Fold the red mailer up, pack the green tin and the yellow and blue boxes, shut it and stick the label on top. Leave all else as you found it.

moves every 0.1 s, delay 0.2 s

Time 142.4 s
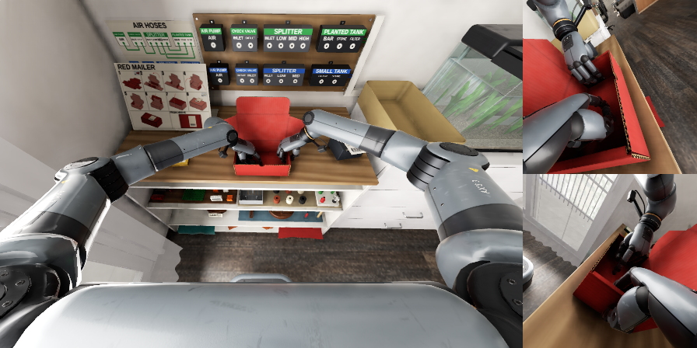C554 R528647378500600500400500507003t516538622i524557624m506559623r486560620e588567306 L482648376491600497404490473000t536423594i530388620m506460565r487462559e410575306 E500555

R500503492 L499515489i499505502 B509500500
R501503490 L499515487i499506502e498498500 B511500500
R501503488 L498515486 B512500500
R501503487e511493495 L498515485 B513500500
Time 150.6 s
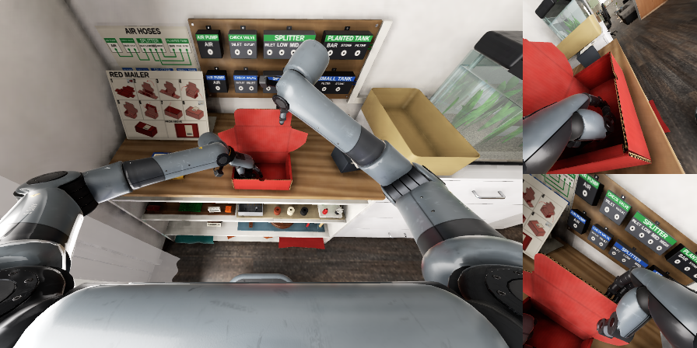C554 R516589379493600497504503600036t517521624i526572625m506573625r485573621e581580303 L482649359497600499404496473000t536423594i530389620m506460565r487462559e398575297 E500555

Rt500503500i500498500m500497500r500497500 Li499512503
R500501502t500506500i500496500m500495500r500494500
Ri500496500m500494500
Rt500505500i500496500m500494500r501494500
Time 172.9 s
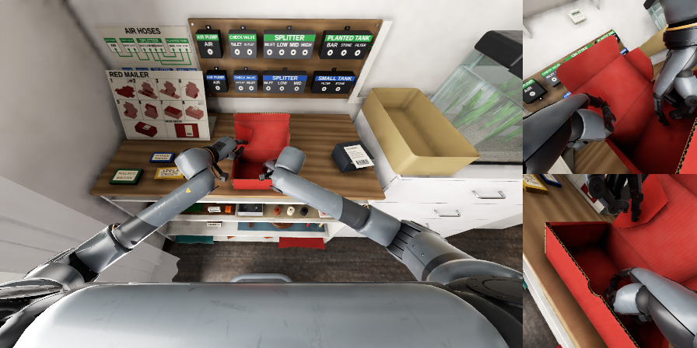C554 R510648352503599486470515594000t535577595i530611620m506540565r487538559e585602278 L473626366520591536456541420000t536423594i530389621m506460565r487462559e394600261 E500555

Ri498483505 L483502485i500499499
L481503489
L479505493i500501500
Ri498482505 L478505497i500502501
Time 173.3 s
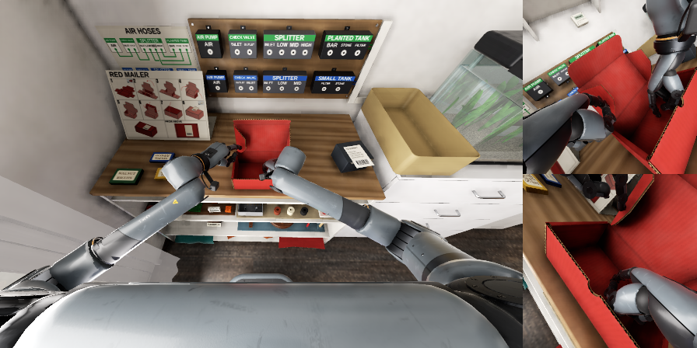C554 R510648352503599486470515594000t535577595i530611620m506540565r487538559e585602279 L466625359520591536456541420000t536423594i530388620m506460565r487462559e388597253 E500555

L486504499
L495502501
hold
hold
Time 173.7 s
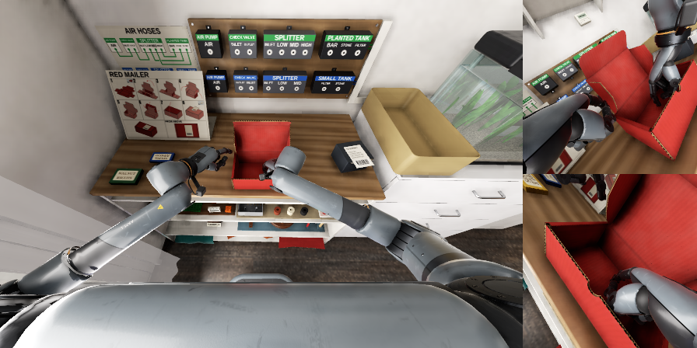C554 R510648352503599486470515594000t535577595i530611620m506540565r487538559e585602279 L459627357520591536456541420000t536423594i530390620m506460565r487462559e385593249 E500555

Ri498482505
hold
L500501502
L501502503
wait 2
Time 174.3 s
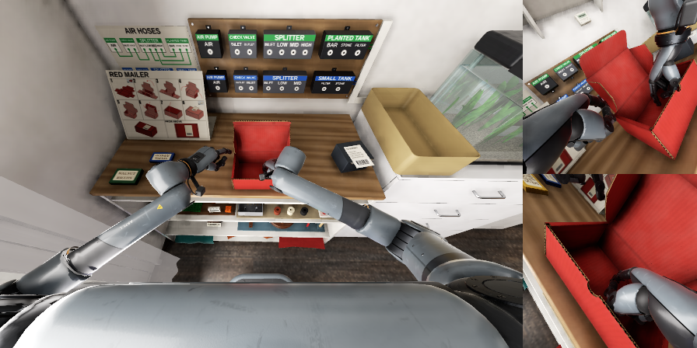C554 R510648352503599486470515594000t535577595i530611621m506540565r487538559e585602279 L459627357520591536456541420000t536423594i530390621m506460565r487462559e385593250 E500555

Ri498481505
hold
R505507496493497497500 L493499502498501501500
R508491496494491497500 L479497503495503503500
R510475498496487498500i498483504 L468494502493505504500
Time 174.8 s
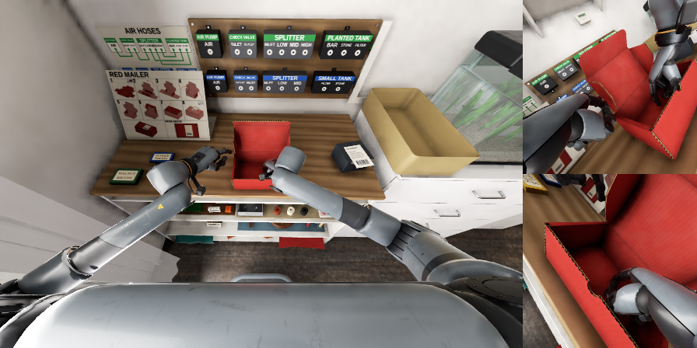C554 R510648352503599485469515594000t535577595i529609621m506540565r487538559e586602279 L458627357519592534456539420000t536423594i530390621m506460565r487462559e384592250 E500555

R508461500499485500500i500498500 L465490500492505504500
R509459497500485501500i501510498 L465485499492505505500
R513464492500486502500i501513497 L466482499492506505500
R516469489500486502500i501511497 L474484499493505504500
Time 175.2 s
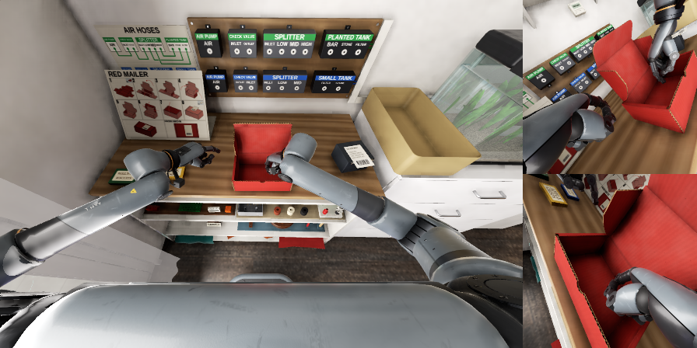C554 R514634350507599485450517585000t535577595i528596625m506540565r487538559e593596280 L443623357515596523447527420000t536423594i530390621m506460565r487462559e372567254 E500555

R519472487501486502500i501508497 L487491500
R523478489501487502500
R528485493501487502500i500503499
R534492498501487502500
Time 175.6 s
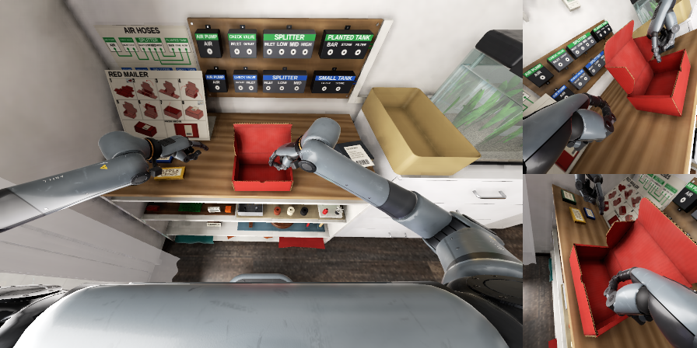C554 R522622346507599488433513573000t535577595i529609621m506540565r487538559e602589276 L436618356512598517443521421000t536423594i530390621m506460565r487462559e370552257 E500555

R541497503501486502500
R544500505501486502500
R545500507501486502500
R539500509501486502500
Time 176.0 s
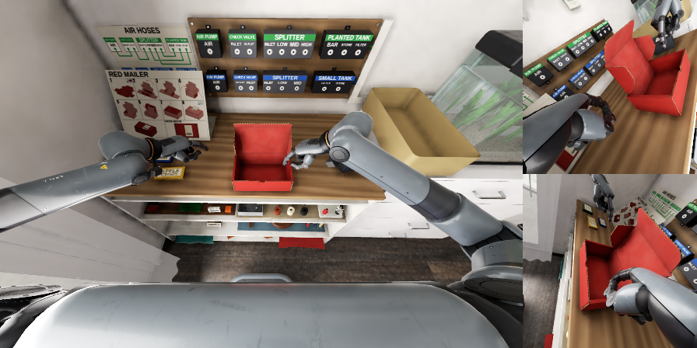C554 R539620346506600492419509558000t535577595i530610621m506540565r487538559e612581268 L436618356512598516443520421000t536423594i530390621m506460565r487462559e370553257 E500555

R528501514501488502500
R517503523501489501500
R509505536501487501500
R505507545501486502500
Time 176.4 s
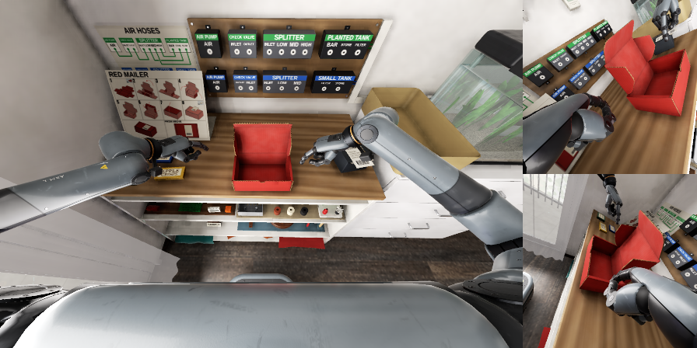C554 R552620353504600495409505541000t535577595i530610621m506540565r487538559e613578269 L436618357512598516443520421000t536423594i530390621m506460565r487462559e370553257 E500555

R502507549502486502500
R501506549502486501500
R501506549502486501500
R500505539502489501500
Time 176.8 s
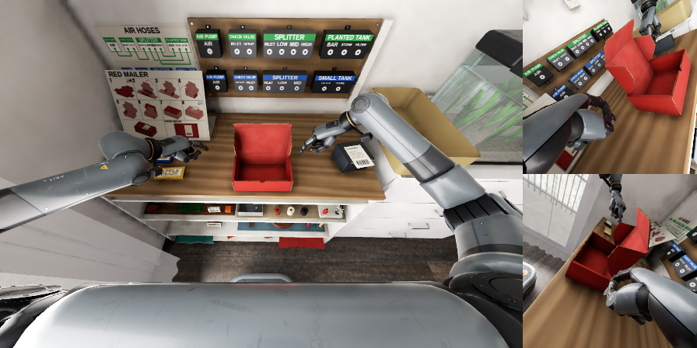C554 R554623373501600497402502520000t535577595i530610621m506540565r487538559e601579288 L436619356512598516443520421000t536423594i530390621m506460565r487462559e370553257 E500555

R499503519502495501500
hold
R502499499
hold
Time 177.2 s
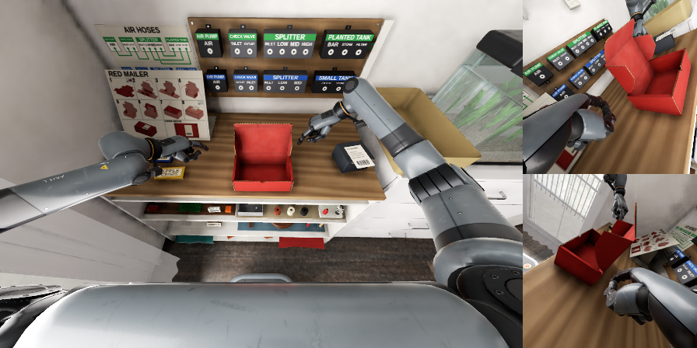C554 R554625383499600499400499510000t535577595i530610621m506540565r487538559e592576298 L436619356512598516443520421000t536423594i530390621m506460565r487462559e370553256 E500555

R500500500500500499500
hold
L499500499
hold
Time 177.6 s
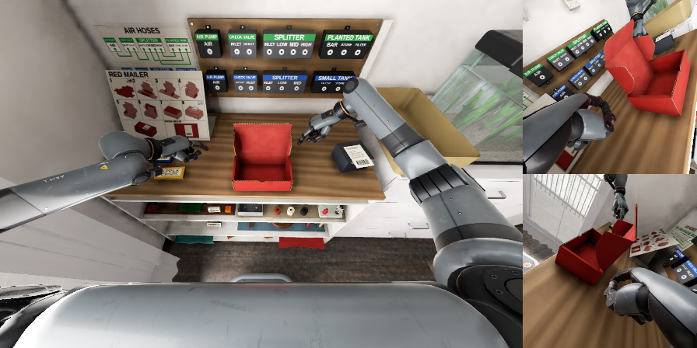C554 R554625383500600499400500510000t535577595i530610621m506540565r487538559e592576298 L436619356512598516443520421000t536423594i530390621m506460565r487462559e370553257 E500555

hold
L500500500
hold
hold
Lt499505507m500500503
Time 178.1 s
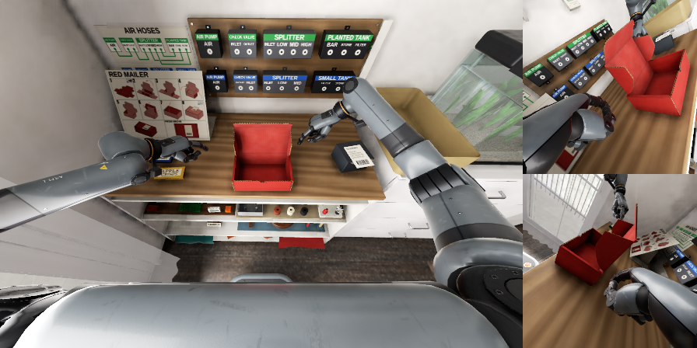C554 R554625384500600499400500510000t535577595i530610621m506540565r487538559e592576298 L436619356512598516443520421000t536423594i530390621m506460565r487462559e370552257 E500555

Lt497524521i500501501m500500519r501503511
Lt491558531i500503503m500477550r500493542
Lt486569523i499505503m500446554r497458560
Lt485558509i500503502m500436537r495432547
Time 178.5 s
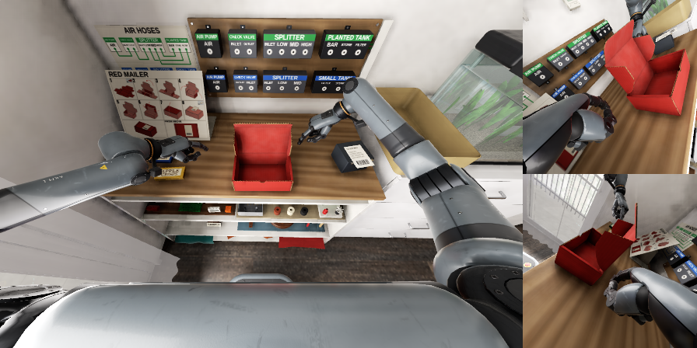C554 R554625384500600499400500510000t535577595i530610621m506540565r487538559e592576298 L436619356512598516443520421004t533446615i529391622m506460588r488466575e370552257 E500555

Lt489539497m500454511r495444520
Lt494522495m500478500r497472501
Lt498512497r499487498
Lr499491499
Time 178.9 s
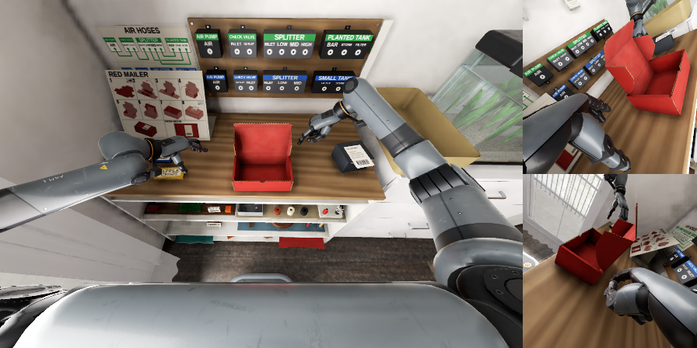C554 R554625384500600499400500510000t535577595i530610621m506540565r487538559e592576298 L436619356512598516443520421093t518505624i529393623m506398626r483403623e370552257 E500555

hold
hold
hold
L479503501499495502500t500498501i500502501m500502500r500503500
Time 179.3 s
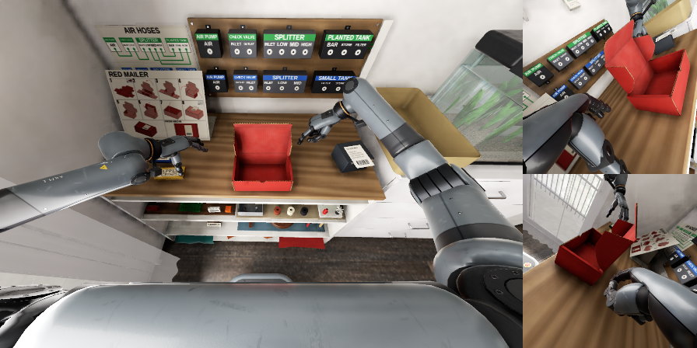C554 R554625384500600499400500510000t535577595i530610621m506540565r487538559e592576298 L436619356512598516443520421096t517513622i529394623m506393625r482393621e370552257 E500555

L458505502498490503500t500495502i500503501
L450506502497489504500t500498501i500502501
L450506502497489504500t500493502i500504501m500503500
L451507502497489504500t500501500i500499500m500501500
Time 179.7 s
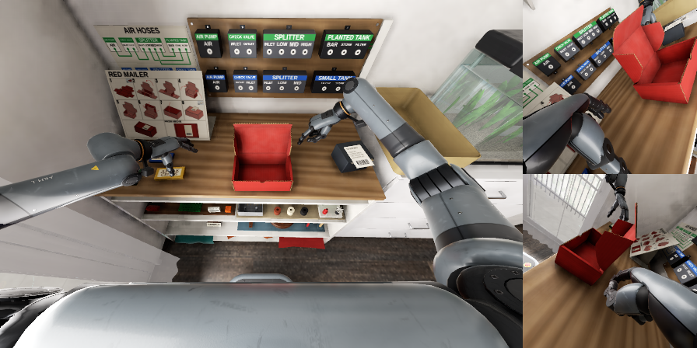C554 R554625384500600499400500510000t535577595i530610621m506540565r487538559e592576298 L421620357506599515452516414096t517510623i529396624m506395625r482396621e369547254 E500555

L452507502497489504500i500499500
L452506502497489505500m500499500
L451507502497488505500
L452507502498489504500i500499500
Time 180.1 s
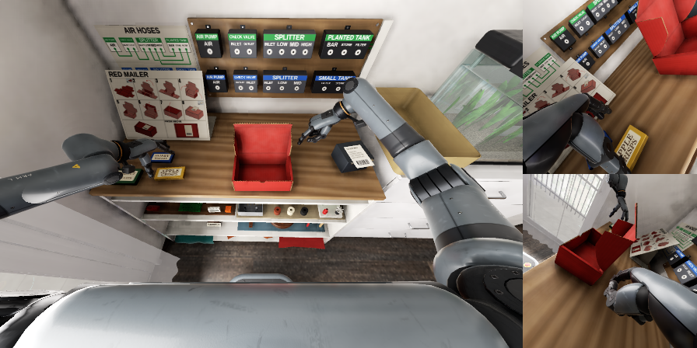C554 R554625384500600499400500510000t535577595i530610621m506540565r487538559e592576298 L399624358498599510466509406096t517510623i529397624m506396625r482396621e369542252 E500555

L452507502498489504500
L451506502497489505500
L451507502497489505500
L452507503497489505500
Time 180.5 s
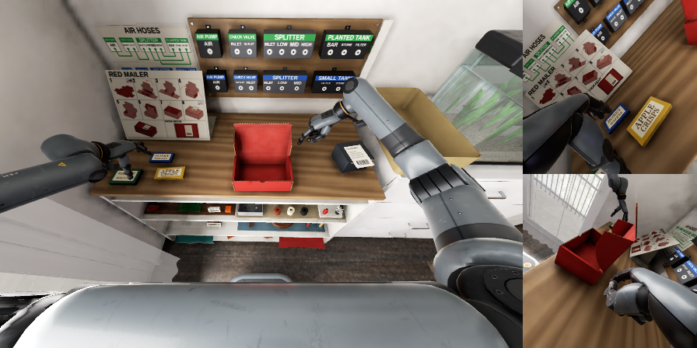C554 R554625384500600499400500510000t535577595i530610621m506540565r487538559e592576298 L378627359491599506482504402096t517511623i529397625m506395625r482396621e369542252 E500555

L455506502497489504500
L473503501
L491501500500498502500
hold
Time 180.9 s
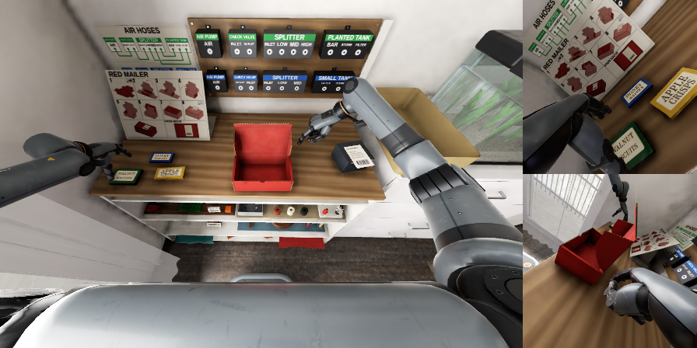C554 R554625384500600499400500510000t535577595i530610621m506540565r487538559e592576298 L360629360486599500496500400096t517511623i529397625m506395625r482396621e369546253 E500555

R501500500
hold
hold
L500520501t500501500i500498499m500499500r500499500e501512504
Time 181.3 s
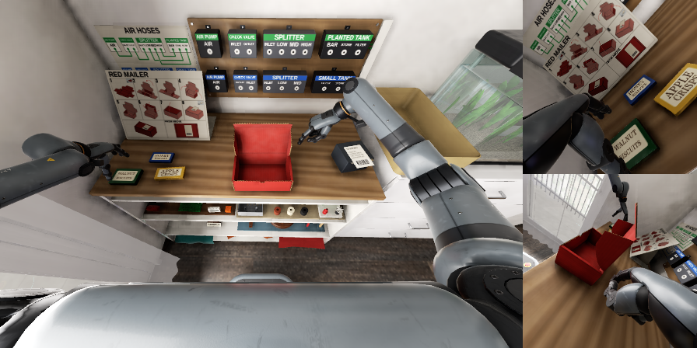C554 R554625384500600499400500510000t535577595i530610621m506540565r487538559e592576298 L360629360484599501497500400096t517511623i529397625m506395625r482396621e369547253 E500555

L501539501e502528506
L502539502500500500500
L501531501
L501525500
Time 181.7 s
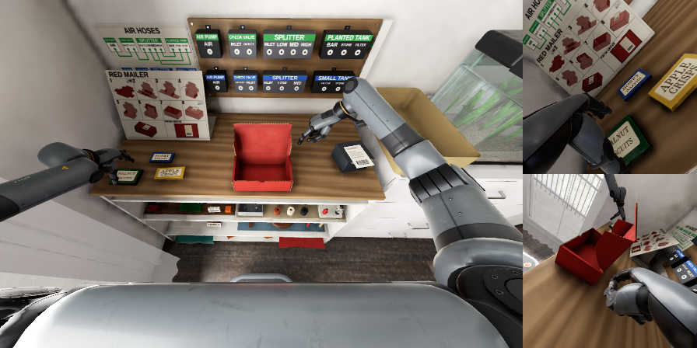C554 R554625384500600499400500510000t535577595i530610621m506540565r487538559e592576298 L360643361484599500497500400096t517512622i528399625m506395625r482395621e370556255 E500555

L501521499500500500500
L501513499
Li500495499
Li501495498
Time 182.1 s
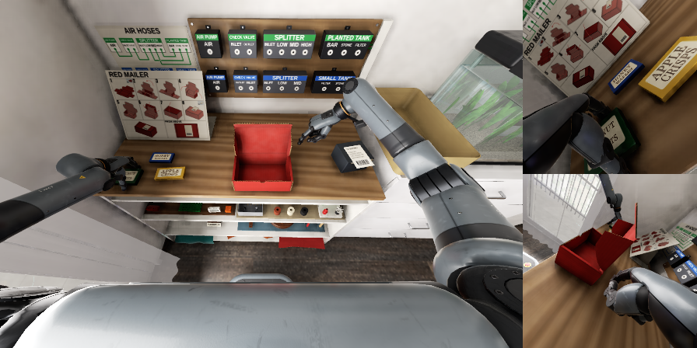C554 R554625384500600499400500510000t535577595i530610621m506540565r487538559e592576299 L360649361484599501497501400096t517512622i529399625m506394625r482395621e371562257 E500555

Li501495498
Lt500495501i500503500m500502500r500502500
Lt500494501i499509501m500505500r500504500
Lt500496501m500506500r500504500
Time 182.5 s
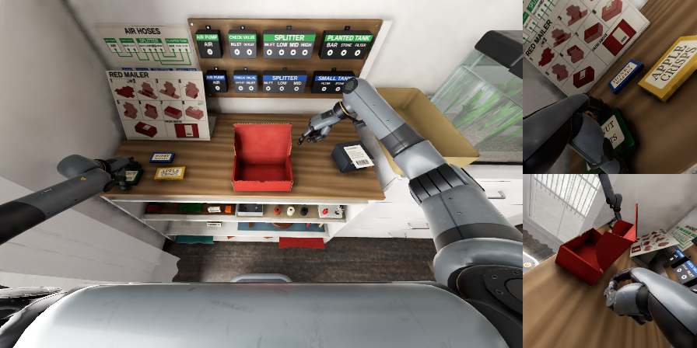C554 R554625384500600499400500510000t535577595i530610621m506540565r487538559e592576299 L360649361484599502497501400096t517511623i529395623m506395624r482395621e371563256 E500555

Lt500493500i499510501m500506500r500504500
Li499511501m500506500r500504500
Lt500494500m500506500r500504500
Lt500492501i499511502m500506501r500504500
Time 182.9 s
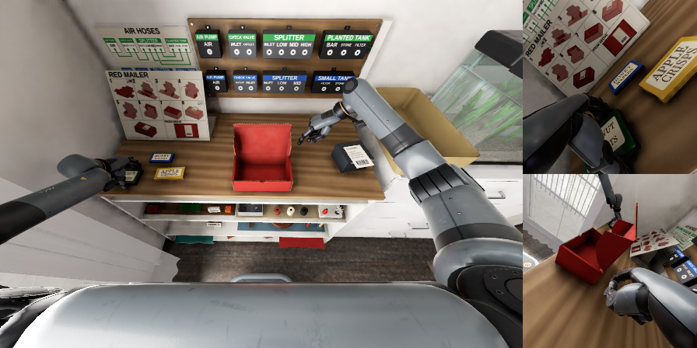C554 R554625384500600499400500510000t535577595i530610621m506540565r487538559e592576299 L360649362485599502497501400088t516505623i529399623m506402624r483401621e371563256 E500555

Lt500492501i499511502m500506501r500504500
Lm500505500r500504500
Lm500504499r500504500
Lt501494500m500505500r500504500
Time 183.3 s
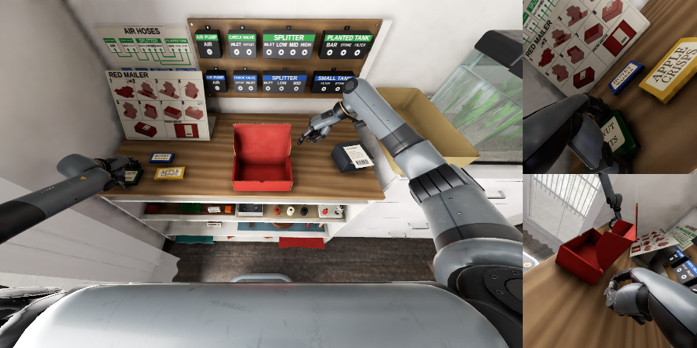C554 R554625384500600499400500510000t535577595i530610621m506540565r487538559e591576299 L360649362485599502497501400078t516500623i528403624m506409625r483406621e371563257 E500555

Lt501499500m500499500r500504500
Lm500499500r500504500
Lt501498501i500504501m500501500r500505500
Lt501492501i499507501m500503500
Lt501487501i499509502m500504500r500501500
L499505497t501484500i499512501m500504499r500502500
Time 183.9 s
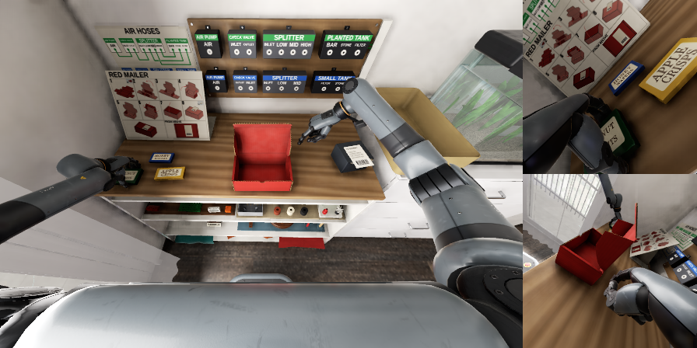C554 R554625384500600499400500510000t535577595i530610621m506540565r487538559e591576299 L360649362485599502497501400076t516499624i528403624m506410625r484411621e371563257 E500555

L498495497
L498482497m500506500
L499465500i500504501m500507500
L501458500
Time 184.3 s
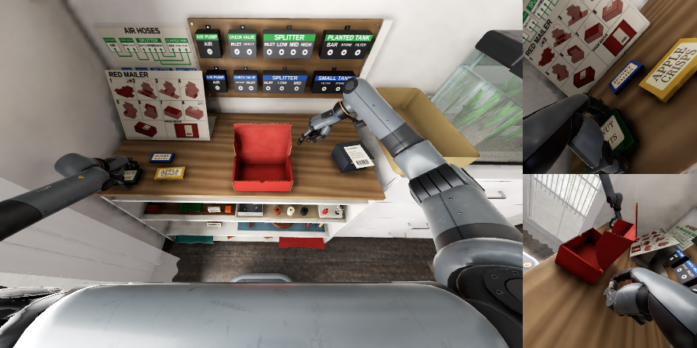C554 R554625384500600499400500510000t535577595i530610621m506540565r487538559e592576298 L360646360485599500497500400071t517496624i528409625m506410624r484410621e371559255 E500555

L502472499
R501500499 L501490501
L500500501
hold
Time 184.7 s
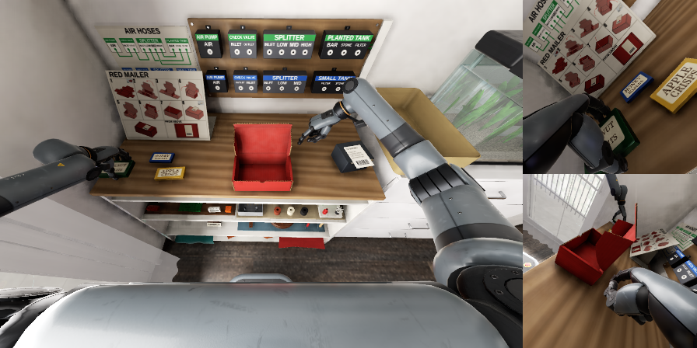C554 R554625384500600499400500510000t535577595i530610621m506540565r487538559e592576298 L360634361484599500497500400071t517496624i528409625m506410625r484410621e369550255 E500555

R499500500 L503499499t499487500i500504500
L521496496
L540495494
R501500500 L548495493
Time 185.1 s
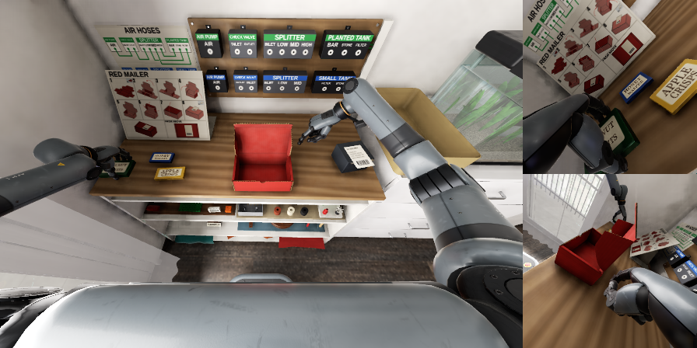C554 R554625383500600499400500510000t535577595i530610621m506540565r487538559e592576298 L364634360485599500497500400071t516496624i528409625m506410625r484410621e370550254 E500555

L549494493500499500500
L549495492
L550495492
L549494493
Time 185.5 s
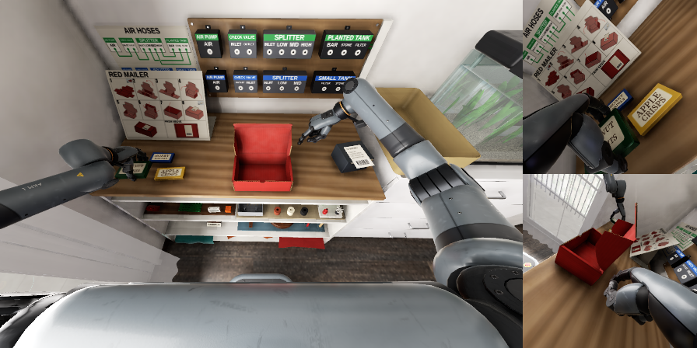C554 R554625384500600499400500510000t535577595i530610621m506540565r487538559e592576298 L385632356484599500498500400071t516496624i528409625m506410625r484410621e369551251 E500555

L549494493
L550495493
L550495493
L549494493e505521512
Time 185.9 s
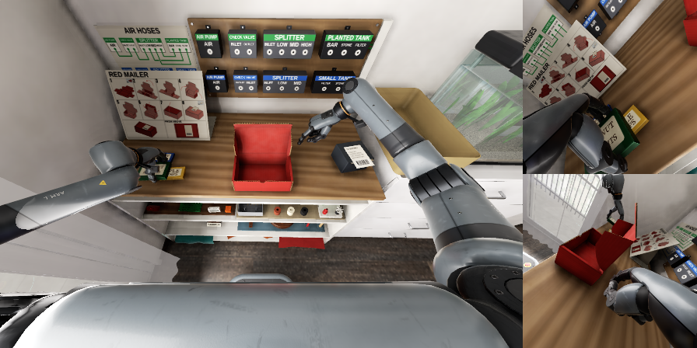C554 R554625384500600499400500510000t535577595i530610621m506540565r487538559e592576298 L407629353484599500498500400071t516496624i528409625m506410625r484410621e370557253 E500555

L550495493e507523516
L550495493t498487500i501503500
L549494493
L549494493
